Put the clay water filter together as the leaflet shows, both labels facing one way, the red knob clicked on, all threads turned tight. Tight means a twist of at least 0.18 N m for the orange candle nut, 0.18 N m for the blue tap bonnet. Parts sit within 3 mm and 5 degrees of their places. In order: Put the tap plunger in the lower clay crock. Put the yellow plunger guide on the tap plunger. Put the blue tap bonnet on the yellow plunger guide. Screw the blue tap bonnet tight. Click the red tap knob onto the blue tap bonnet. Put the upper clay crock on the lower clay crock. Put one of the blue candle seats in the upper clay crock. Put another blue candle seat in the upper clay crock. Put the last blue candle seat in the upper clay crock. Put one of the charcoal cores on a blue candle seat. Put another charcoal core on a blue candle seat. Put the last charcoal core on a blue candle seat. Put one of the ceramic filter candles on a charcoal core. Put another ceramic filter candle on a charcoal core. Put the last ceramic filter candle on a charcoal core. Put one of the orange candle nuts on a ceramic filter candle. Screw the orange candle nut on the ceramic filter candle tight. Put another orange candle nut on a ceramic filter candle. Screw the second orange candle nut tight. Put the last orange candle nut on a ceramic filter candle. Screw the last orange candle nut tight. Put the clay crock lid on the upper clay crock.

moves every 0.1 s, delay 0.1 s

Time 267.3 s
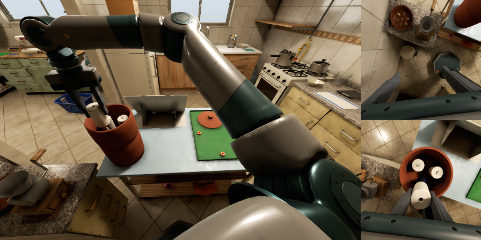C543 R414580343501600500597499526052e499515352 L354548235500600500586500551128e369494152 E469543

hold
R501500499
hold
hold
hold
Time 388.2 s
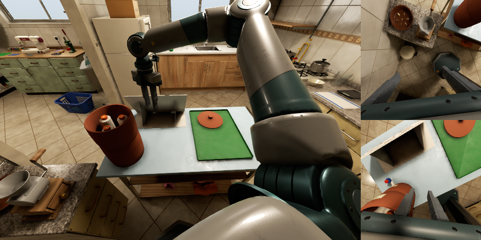C543 R465592375500600500583500445040e547507361 L353548235500600500586500551128e368494152 E469543

R570535542501499500500e555527504
R570535542
R570536541
R570536541e550539499
R570536541
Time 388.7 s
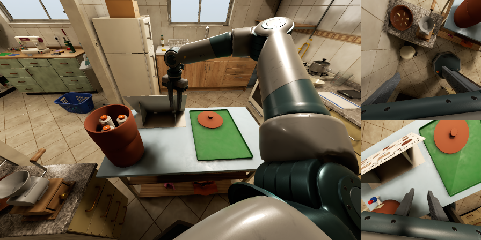C543 R493607392500600500584500445040e571519362 L353548235500600500586500551128e368494152 E469543

R571536542
R571536542
R570536542
R569536541
R568537541e518525496
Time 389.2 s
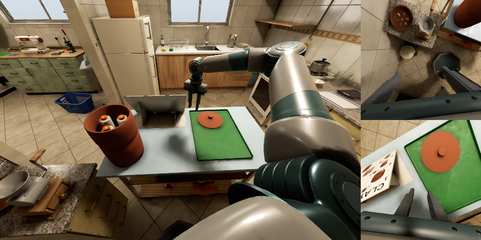C543 R522622410500600499584500445040e588533360 L353548235500600500586500551128e368494152 E469543

R568539541e511522498
R566541539
R562543537
R551542530
R535539521
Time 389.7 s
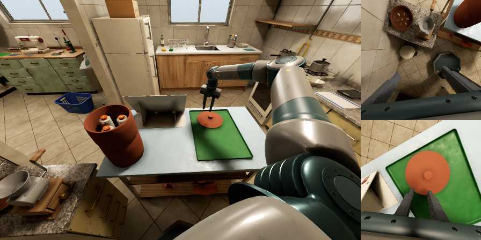C543 R549639426500600499584500445040e593544359 L353548235500600500586500551128e368494152 E469543

R519529511
R507517504
hold
hold
hold
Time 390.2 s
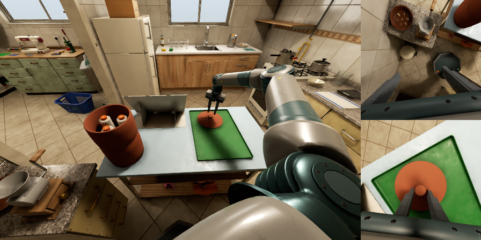C543 R559651432500600500584500445040e592551360 L353548235500600500586500551128e368494152 E469543

hold
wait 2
R499498499
R498498499
hold
hold
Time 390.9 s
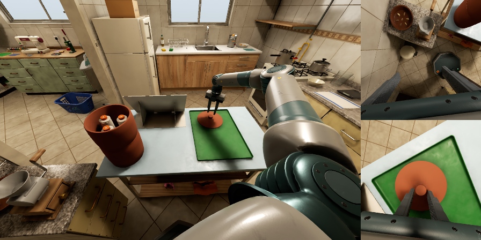C543 R559651432500600500584500445040e592551360 L353548235500600500586500551128e368494152 E469543

hold
R500499499
hold
R500500499500500500512
R500509499
R500519498
R500525498
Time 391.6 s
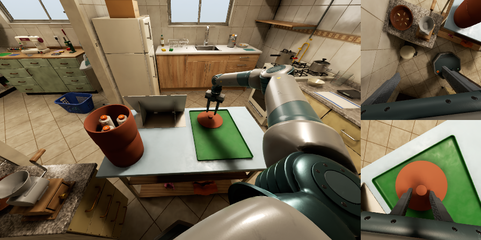C543 R558651432500600500584500445052e591551360 L353548235500600500586500551128e368494152 E469543

R500525499
R501521499
R501516499
R501509498
hold
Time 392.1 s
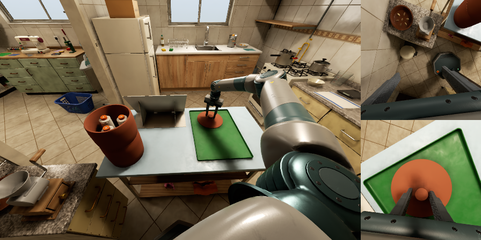C543 R558661432500600500584500445052e589556361 L353548235500600500586500551128e368494152 E469543

R500501499
hold
hold
hold
R500498499500500500460
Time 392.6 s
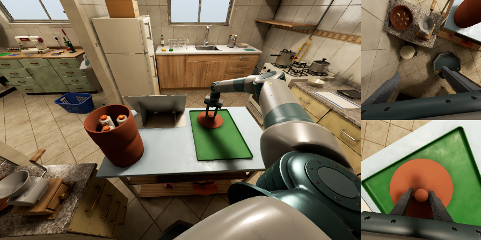C543 R558663432500600500584500445052e588557362 L353548235500600500586500551128e368494152 E469543

R501498499500500500460
R500498499500500500461
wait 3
R500494499
R500485499
R498471498
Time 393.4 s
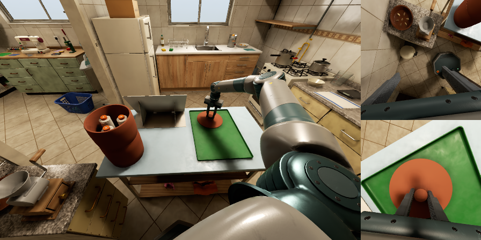C543 R558662432500600500584500445039e588557361 L353548235500600500586500551128e368494152 E469543

R495452496e508475496
R490435493e511468495
R484422490e511461493
R480416487
R477413486
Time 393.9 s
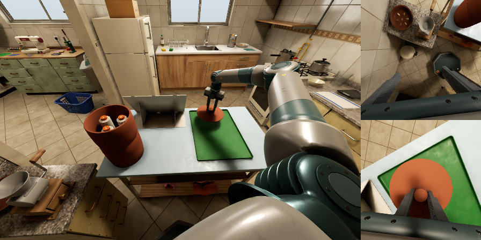C543 R555641430500600500584500445039e593547359 L353548235500600500586500551128e368494151 E469543

R477412486
R476413486
R472415484e494465496
R465419479e489465498
R454428473e483466500
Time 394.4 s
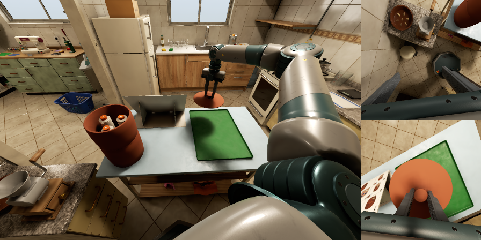C543 R545607425500600500584500445039e595532356 L353548235500600500586500551128e368494151 E469543

R443442467e478469502
R433457462e471473505
R428470459e466476507
R425479457e462479508
R424483456e457480509
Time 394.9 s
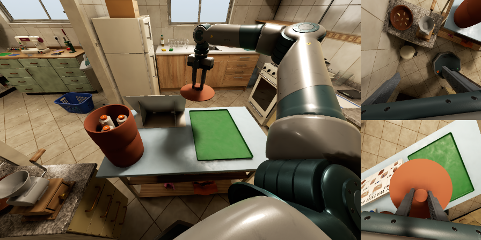C543 R520587411501600500584500445039e587520357 L353548235500600500586500551128e368494152 E469543

R423484456e452479508
R423485456e448480507
R423485456e444481506
R423486456e441482504
R424486456e438483502
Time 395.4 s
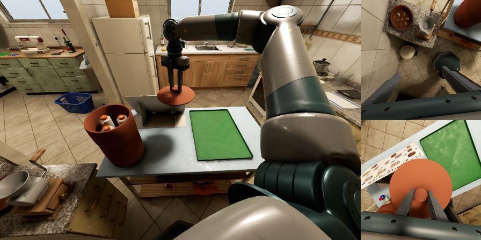C543 R488582394500600500584500445039e569511360 L353548235500600500586500551128e368494152 E469543

R424487456e435484499
R424488456e432486496
R425490456e430489493
R425491457e428491489
R425492457e427493486
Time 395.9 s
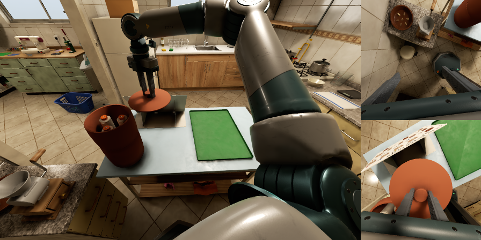C543 R456578376501600500584499445039e542505359 L353548235500600500586500551128e368494152 E469543

R425493457e426496482
R425493457e425499478
R426495458e426503475
R430500459e428507473
R441508465e439512477
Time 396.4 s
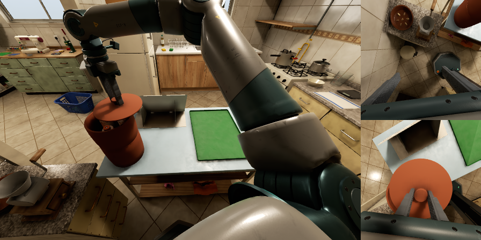C543 R424576359501600500584499445039e512503352 L354548235500600500586500551128e369494152 E469543

R461518476e457515485
R480520488e476515494
R494515496e489511499
Re495506500
hold
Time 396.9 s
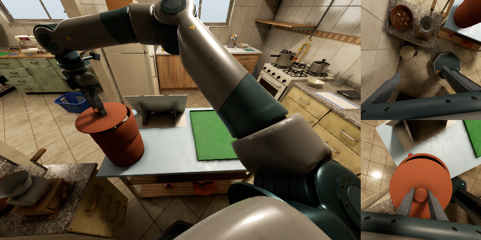C543 R411583351500600500584500445039e496507346 L354548235500600500586500551128e369494152 E469543

hold
hold
hold
hold
R504497501
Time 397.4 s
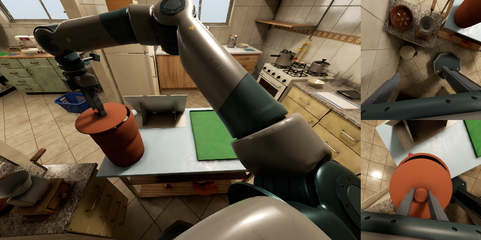C543 R410584351500600500584500445039e496508346 L354548235500600500586500551128e369494152 E469543

R505497501
R505497500
hold
hold
hold
R507499507
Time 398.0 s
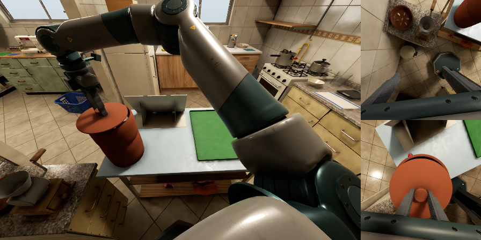C543 R411584352500600500584500445039e496507347 L354548235500600500586500551128e369494152 E469543

R511500515
R512500515
R508499509
hold
hold
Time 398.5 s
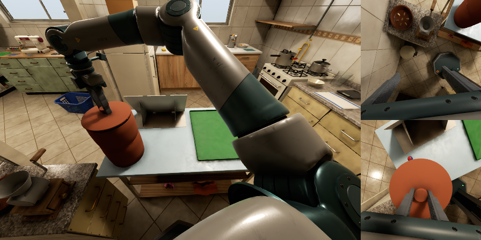C543 R414584356500600500584500445039e499508348 L354548235500600500586500551128e369494152 E469543

hold
hold
hold
hold
R503497500
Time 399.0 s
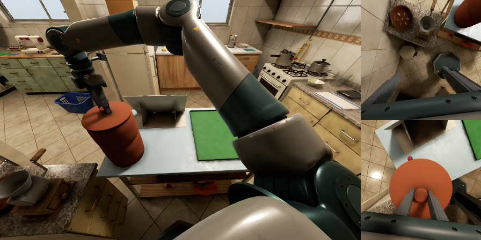C543 R414584356500600500584500445039e499508348 L354548235500600500586500551128e369494152 E469543

hold
R502499499
R502502499
R502504499
R502505500
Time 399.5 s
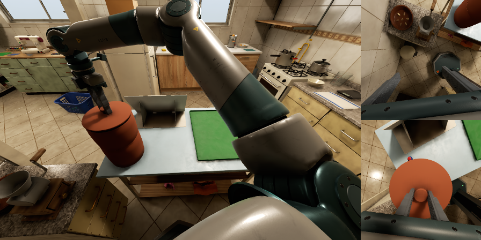C543 R414585356500600500584500445039e499509349 L354548235500600500586500551128e369494152 E469543

R502504500
hold
R502499499
hold
hold
R502498499
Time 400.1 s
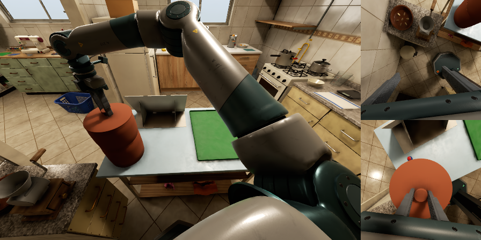C543 R414587356500600500584500445039e499510349 L354548235500600500586500551128e369494152 E469543

hold
R502499499
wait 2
R502501499500500500540
R502501499500500500540
R502501499500500500540
R502501499500500500540
R502501499500500500540
R502501499500500500540
R502500499500500500540
R502499499500500500540
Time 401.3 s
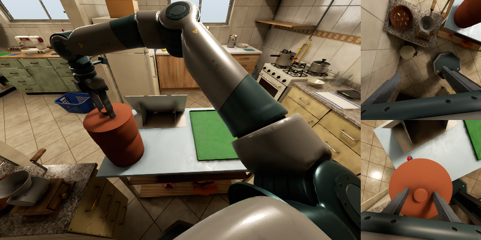C543 R414588356500600500584500445079e499510349 L354548235500600500586500551128e369494152 E469543

R502498499500500500540
R502498500500500500511
hold
hold
R502494499
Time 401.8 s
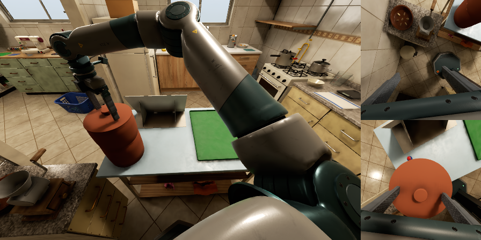C543 R414588356500600500584500445128e498510349 L354548235500600500586500551128e369494152 E469543

R502484499
R505470497
R511457493
R523457485
R537467475
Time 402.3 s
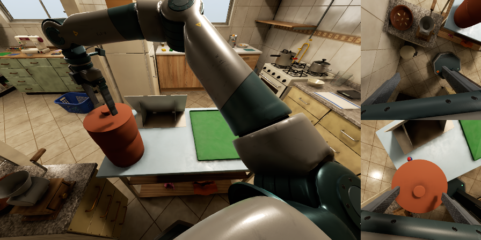C543 R415578355500600500584500445128e500506348 L354548235500600500586500551128e369494152 E469543

R548481468
R554489464
R555493463
R554495464e544480501
R548496467
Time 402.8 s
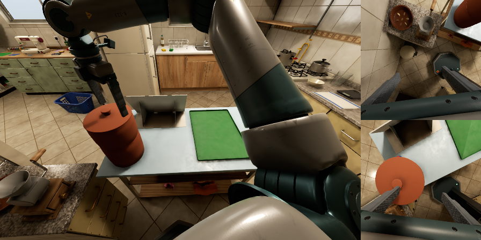C543 R434571342500600501584501445128e517495349 L354548235500600500586500551128e369494152 E469543

R539497474
R526498482
R514499490
hold
hold
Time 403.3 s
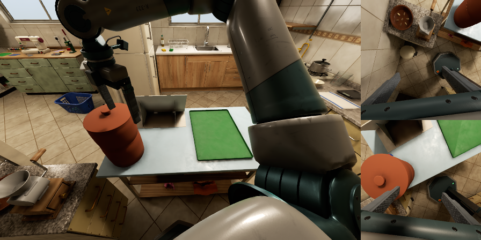C543 R446570334500600500584500445128e529490349 L353548235500600500586500551128e368494152 E469543

R502499499
hold
hold
hold
R502499500
hold
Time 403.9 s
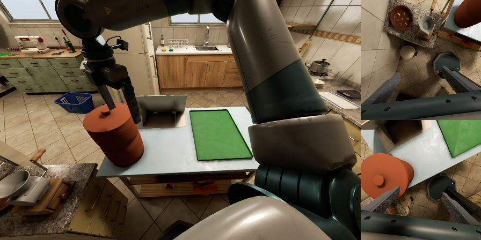C543 R446570333500600500584500445128e529490349 L353548235500600500586500551128e369494152 E469543

R502499500
hold
hold
hold
hold
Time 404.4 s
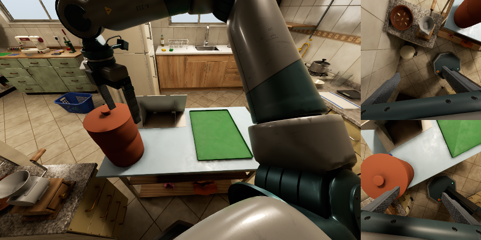C543 R447570333500600500584500445128e529490349 L353548235500600500586500551128e369494152 E469543

hold
hold
hold
hold
hold
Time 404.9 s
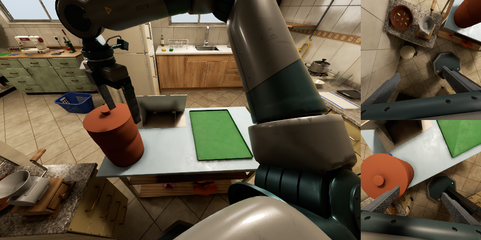C543 R447570333500600500584500445128e529490349 L353548235500600500586500551128e369494152 E469543

done
